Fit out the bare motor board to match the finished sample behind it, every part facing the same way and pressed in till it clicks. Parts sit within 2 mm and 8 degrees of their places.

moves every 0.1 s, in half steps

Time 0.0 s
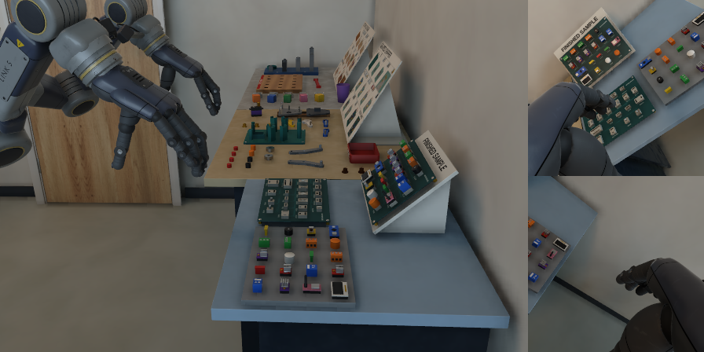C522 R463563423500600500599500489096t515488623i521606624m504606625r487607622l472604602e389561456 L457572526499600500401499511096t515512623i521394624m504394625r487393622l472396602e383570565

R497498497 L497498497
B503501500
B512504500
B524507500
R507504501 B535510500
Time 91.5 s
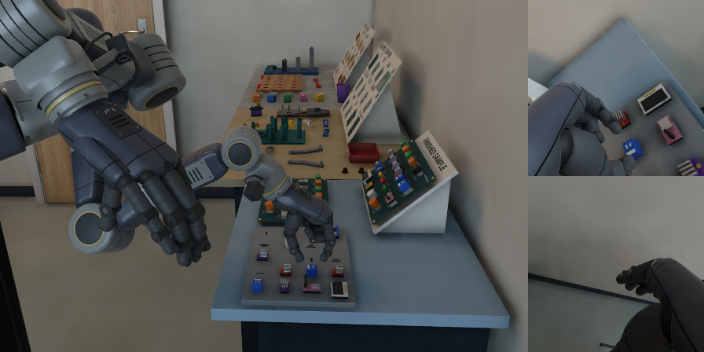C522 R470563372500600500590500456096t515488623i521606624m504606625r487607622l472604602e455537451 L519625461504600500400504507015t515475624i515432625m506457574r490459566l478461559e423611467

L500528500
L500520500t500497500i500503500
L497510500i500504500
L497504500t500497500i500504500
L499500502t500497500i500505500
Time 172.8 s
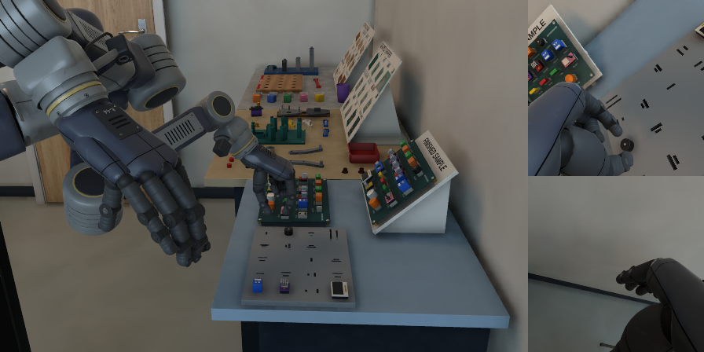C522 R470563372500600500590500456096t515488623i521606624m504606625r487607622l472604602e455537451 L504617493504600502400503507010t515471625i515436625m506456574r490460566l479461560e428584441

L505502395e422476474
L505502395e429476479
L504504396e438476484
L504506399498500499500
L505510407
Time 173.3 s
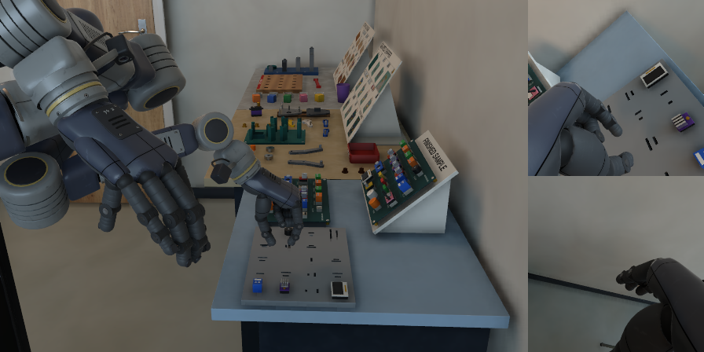C522 R470563372500600500590500456096t515488623i521606624m504606625r487607622l472604602e455537451 L506619464504600500400503507010t515471625i515436625m506456574r490460566l479461560e409578436

L503512419
L502516439
L502518460
L500512482
hold
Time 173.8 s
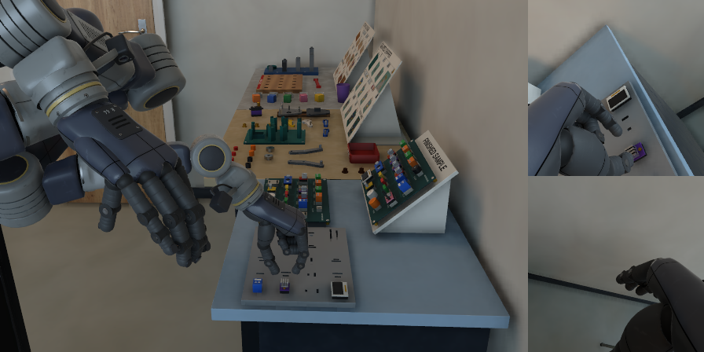C522 R470563372500600500590500456096t515488623i521606624m504606625r487607622l472604602e455537451 L507623449504600500400504507010t515471625i515436625m506456574r490460566l479461560e404577436

hold
hold
L499500502
L499502502
L497516503e502502501
L498528506498500499500
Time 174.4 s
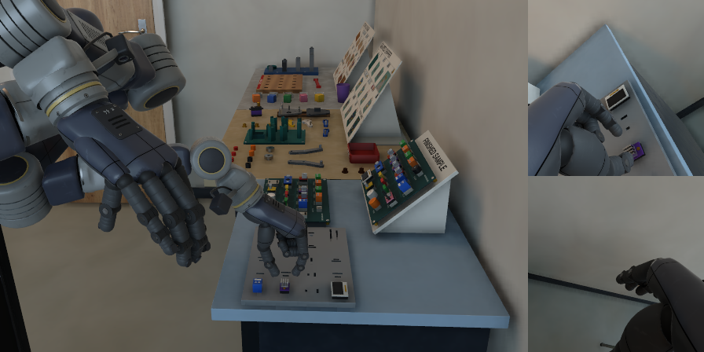C522 R470563372500600500590500456096t515488623i521606624m504606625r487607622l472604602e455537451 L507625449504600500400504507010t515471625i515436625m506456574r490460566l479461560e403578437

L496526505
L497518503t500495500i500503501
L499512502t500494500
Lt500494500i500505500
L497500500t500494500i501508500
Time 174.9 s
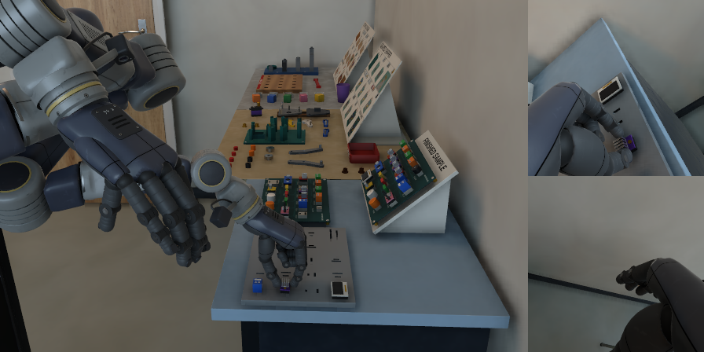C522 R470563372500600500590500456096t515488623i521606624m504606625r487607622l472604602e455537451 L506629449504600500400504507004t515466625i515439626m506457574r490460566l479461560e403580438

Lt500499500
Lt500497499i500504499
Lt501491497i501507497m500500499r500500499l500500499
L499494502t502485495i502511495m500500497r500500497l501500497
L499486502t501484495i502513495
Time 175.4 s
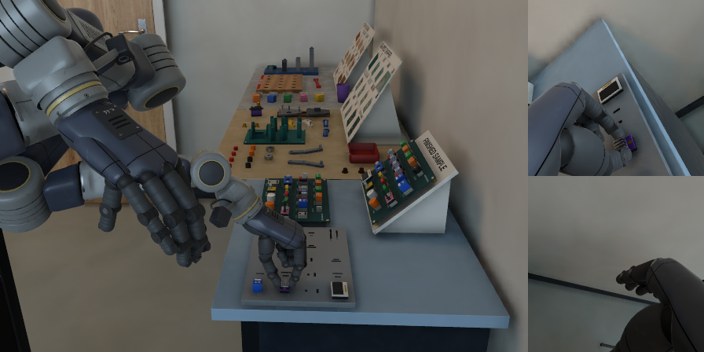C522 R470563372500600500590500456096t515488623i521606624m504606625r487607622l472604602e455537451 L506629449504600500400504507001t515465625i516442626m506456573r490460565l479461559e403580438

L499478502t501486495m500500497r500500497l501499497
L499470504499502502500m500500497r500500497l501500497
L501464524500510500500m500500497
L506462549500518500500m500500497r500500497l500500498e539500497
L509468576500530500500e570508501
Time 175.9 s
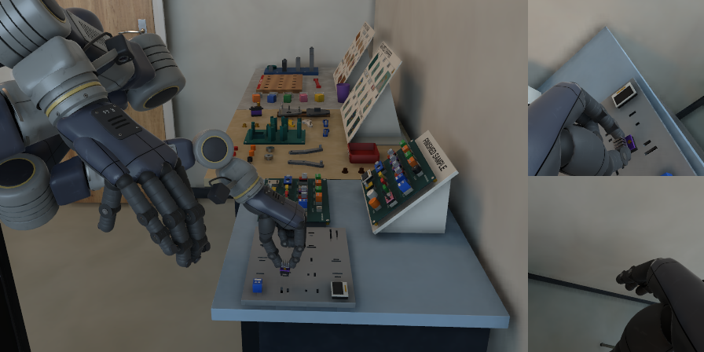C522 R470563372500600500590500456096t515488623i521606624m504606625r487607622l472604602e455537451 L507621455504600499401504514000t515464624i516442626m507456568r490460560l479461554e407579437

L513476594500538500500t502487496m500500497r500499497l500500498
L513482602500542500500
L512486604499542502500m500500497r500499498l500499498e633518538
L514490605497542500500e638510553
L514494605498544499500e635510572
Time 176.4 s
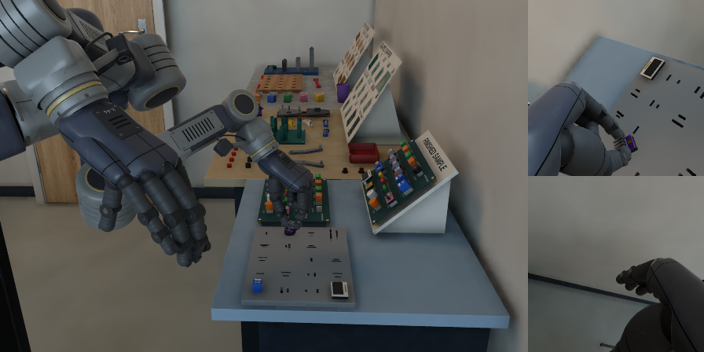C522 R470563372500600500590500456096t515488623i521606624m504606625r487607622l472604602e455537451 L511616482503600497414504551001t515465624i516442626m507456564r490459557l479460552e440584445

L514496605500544500500m500499498r499499499l500499499e625508587
L514496605500542500500e612504599
L512498604500542500500e599494606
L511500606500542500500r500498499l500499500e599446594
L512502607500542500500e600402589
